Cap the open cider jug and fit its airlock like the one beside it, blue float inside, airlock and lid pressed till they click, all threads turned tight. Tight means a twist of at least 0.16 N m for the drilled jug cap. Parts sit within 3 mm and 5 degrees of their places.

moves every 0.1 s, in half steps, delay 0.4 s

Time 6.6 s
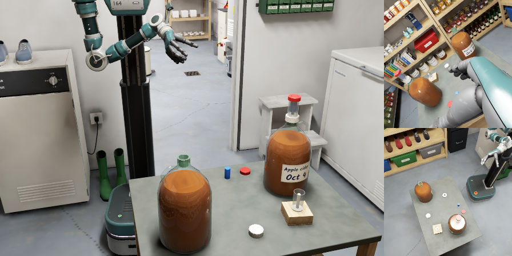C525 R498586618586540469462512408096t515488623i521606624m504606625r487607622l472604602e393604658

hold
B503502502
B511509507
B522518514
B534527520
B543534526
R506502494 B549540530
B551543532
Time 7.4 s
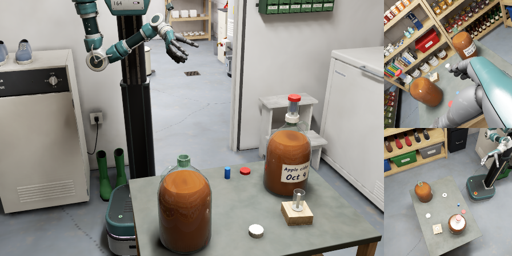C525 R499585617587540470463512408096t515488623i521606624m504606625r487607622l472604602e394604657

B551543532
B548541530
B543536528
B536529523
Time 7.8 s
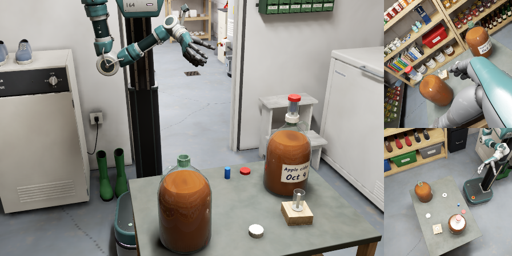C525 R519586605589540477470512406096t515488623i521606624m504606625r487607622l472604602e409604639

B527521517
B515512509
hold
hold
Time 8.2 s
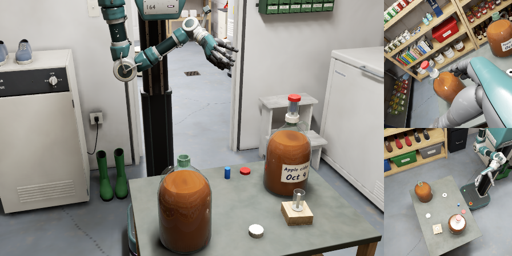C525 R542586594590540484477512403096t515488623i521606624m504606625r487607622l472604602e429604619

hold
hold
hold
hold
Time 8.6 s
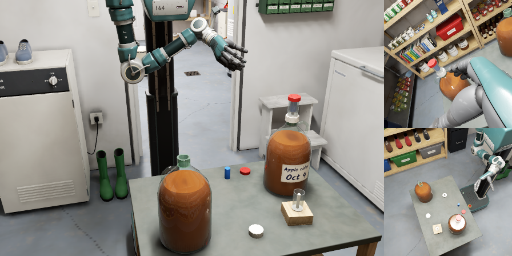C525 R548586592591540486480512403096t515488623i521606624m504606625r487607622l472604602e437604612

hold
hold
hold
R501502502
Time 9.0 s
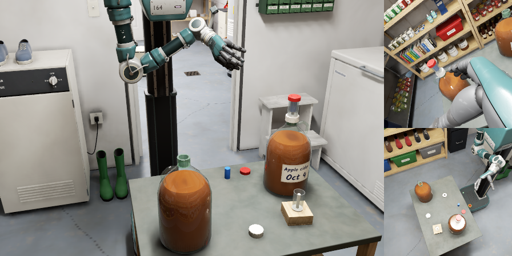C525 R547586593591540486480512403096t515488623i521606624m504606625r487607622l472604602e437604613

R500508500e500508500
R500518500e500518500
R500526500e500528500
R501534502e500536500
R501544502e500542500
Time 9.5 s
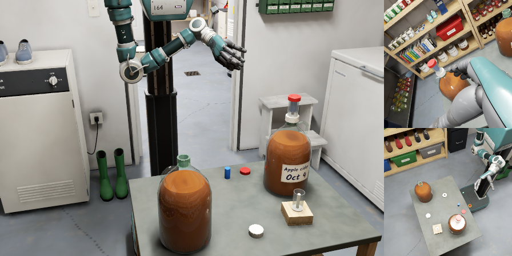C525 R547586592591540486480512403096t515488623i521606624m504606625r487607622l472604602e437604612

R501554502e497546499
R500558500e496546499
R500552500e497546499
R500548500e498546501
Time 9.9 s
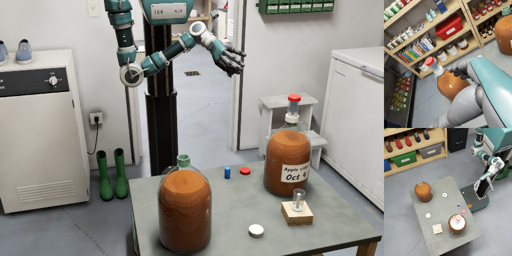C525 R547591592591540486480512403096t515488623i521606624m504606625r487607622l472604602e437609612

R503546501e500546500
R503544501e501546502
R500542500e502546499
R500544500e500546500
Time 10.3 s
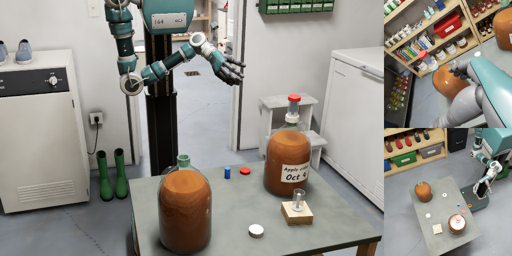C525 R547602592591540486480512403096t515488623i521606624m504606625r487607622l472604602e436618612

R500546500e500546500
R501548502e500546500
R500548500e500546500
R500546500e500546500
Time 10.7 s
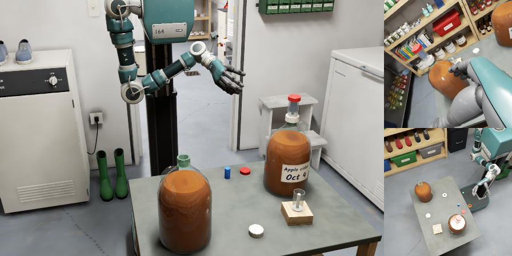C525 R547611592591540486480512403096t515488623i521606624m504606625r487607622l472604602e436627612

R500546500e500546500
R501544502e503546501
R501546502e502546499
R501544502e500546500
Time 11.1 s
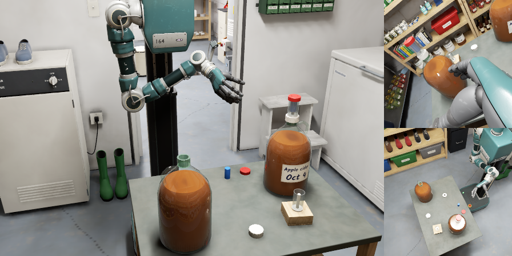C525 R547620592591540486480512403096t515488623i521606624m504606625r487607622l472604602e436637612

R500546500e500544500
R500544500e500544500
R502544499e500544500
R503544501e500544500
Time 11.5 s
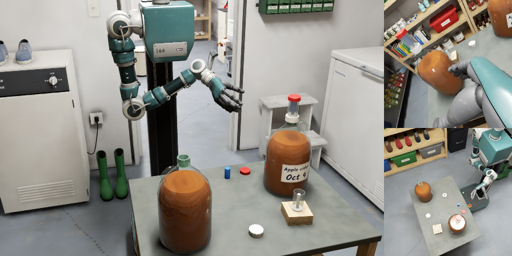C525 R547629592591540486480512403096t515488623i521606624m504606625r487607622l472604602e436646612

R501544502e500544500
R501544502e500544500
R500544500e500544500
R500542500e500544500
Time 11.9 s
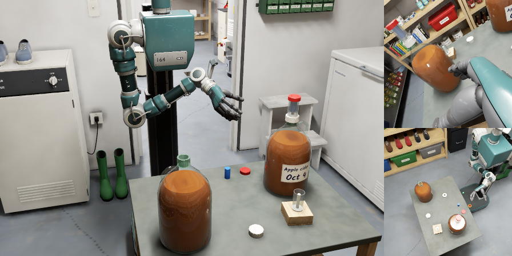C525 R547638592591540486480512403096t515488623i521606624m504606625r487607622l472604602e436655612

R500538500e503544501
R500528500e507542502
R500518500e504528501
Re502512499
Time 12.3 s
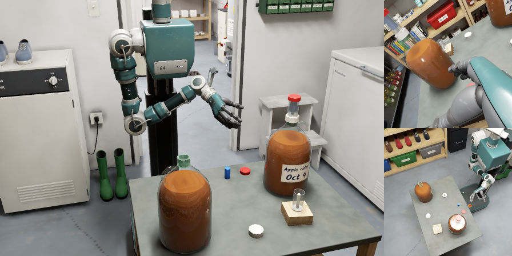C525 R547647593591540486480512403096t515488623i521606624m504606625r487607622l472604602e436664612

R503504501
hold
hold
hold
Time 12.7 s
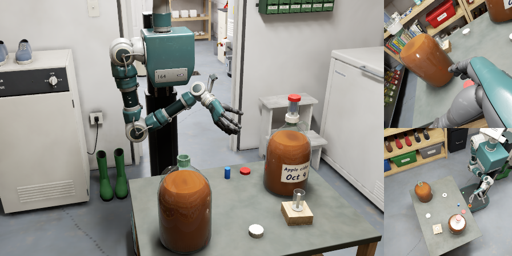C525 R547653592591540486480512403096t515488623i521606624m504606625r487607622l472604602e437672612

hold
Rr500499500
Ri501500500m501500500r500482501l500495503
Ri502500500r501452490l503467506
Ri502500500m502500500r502438461l507440489
Rr502457449l507443460
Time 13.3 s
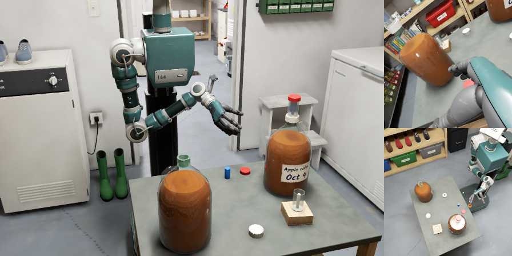C525 R547653592591540486480512403096t515488623i521606624m504606625r487607622l472604602e437672612

Rr501483462l502471455
Rr501498481l500496471
Rl500501489
R500500500t500502501i500495501m500498500r500500495l501500495
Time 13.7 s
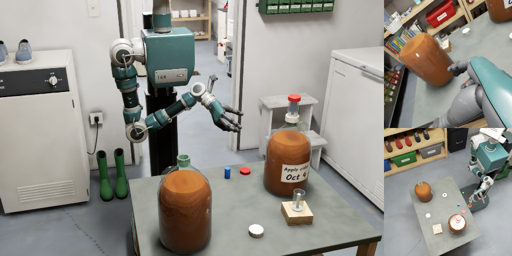C525 R547653592591540486480512403096t515488623i523605624m506606625r489547597l477555601e437672612

R501498496492502503500t500507501i500489501m500492500
R503496490484502503500t500511501i501486501m500488500r500500499l501500499
R506494485477504506500t500513501i501495500m500488500
R507492483473504507500t500505500i500496500m500495500
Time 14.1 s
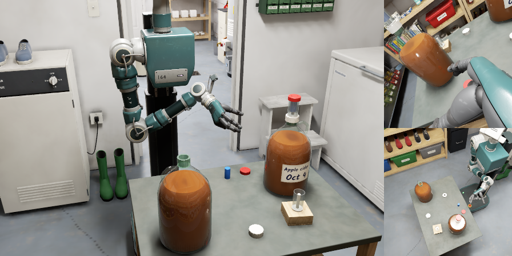C525 R547653592591540486480512403096t515488623i523605624m506606625r490540568l478539561e437672612

R506488481468506507500t500502500i500501500m501500500
R505486477465506508500t500513501i499492501m500494500r500500499l500500499
R504484475463508509500t500502500i500499500m500498500r500501500l500501500
R504480475460508507500t500511500i500496500m500495500r500500499l500500499
